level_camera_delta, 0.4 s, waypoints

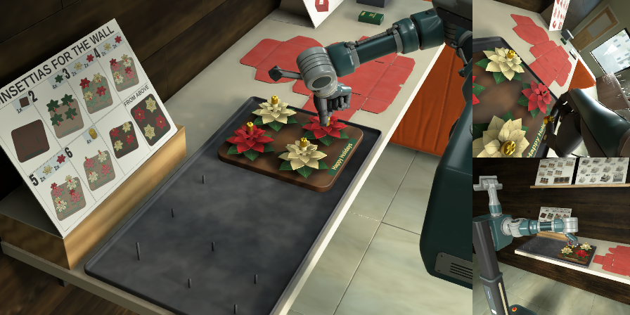R 218 842 1276, 14 99 -6, 38 0 93, 4, tips 18 33 107, 18 59 108, 7 45 63, -10 43 56, -22 41 51. Base. Camera 955, 0 60 80, 100 1 0

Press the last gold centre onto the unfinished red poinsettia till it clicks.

R509504577501497501496t501509495i502490494m500500500r500500500l501499501 B500500500
